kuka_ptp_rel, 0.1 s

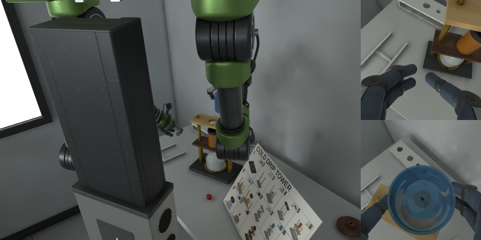R joints -14 10 109 44 -91 82, 580 -4 1099, 53 21 -82, 37 -93 0, 83, tips 0 -50 145, 12 50 147, -12 50 147. L joints 5 -26 122 46 -72 66, 420 170 971, 58 0 -82, 0 -100 0, 12, tips 0 15 145, 12 -14 146, -12 -14 147. Torso joints 767. Base. Camera -574 -484 1690, 74 46 -48, 48 -87 -10

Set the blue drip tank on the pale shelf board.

R: PTP_REL {A1 -0.06, A2 0.01, A3 0.01, A4 -0.04, A5 0.02, A6 0.06}
R: GRIP(68.1)
